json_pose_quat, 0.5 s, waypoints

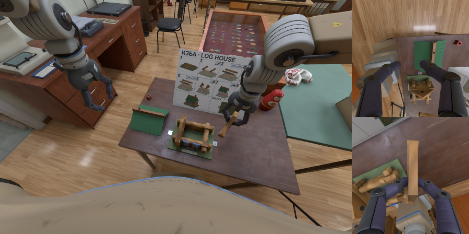R 366 -197 151, -3 -2 -100, -58 -82 3, 8, tips 0 -10 146, 0 15 146. L 341 273 255, 0 0 -100, 99 -17 0, 36, tips 0 26 146, 0 -26 146. Base. Head 5 57. Camera 90 6 578, 54 5 -84, 9 -100 0
{"right": {"position": [0.366, -0.197, 0.151], "rotation": [0.014, 0.953, -0.304, -0.012], "gripper": 0.008, "thumb": [0.000, -0.010, 0.146], "index": [0.000, 0.015, 0.146]}, "left": {"position": [0.341, 0.273, 0.255], "rotation": [0.001, -0.766, -0.643, 0.000], "gripper": 0.036, "thumb": [0.000, 0.026, 0.146], "index": [0.000, -0.026, 0.146]}, "base": [0.000, 0.000, 0.000], "head": [0.088, 0.995]}

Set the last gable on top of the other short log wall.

{"right": {"position": [0.331, -0.110, 0.136], "rotation": [0.014, 0.996, -0.093, -0.001], "gripper": 0.000, "thumb": [0.000, 0.002, 0.140], "index": [0.000, -0.004, 0.138]}, "left": {"position": [0.341, 0.274, 0.254], "rotation": [0.000, -0.765, -0.643, 0.000]}}
